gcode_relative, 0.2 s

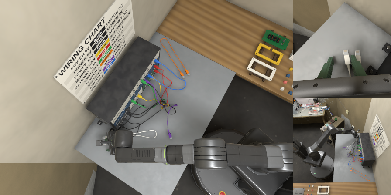R 645 529 778, 29 37 -88, 86 -51 7, 42. Base. Camera 436 434 1878, 23 -20 -95, -68 -73 -1

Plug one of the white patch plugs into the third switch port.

G91 G1 X0.0 Y0.0 Z0.0 A0.0 B0.0 C0.0 S2.4
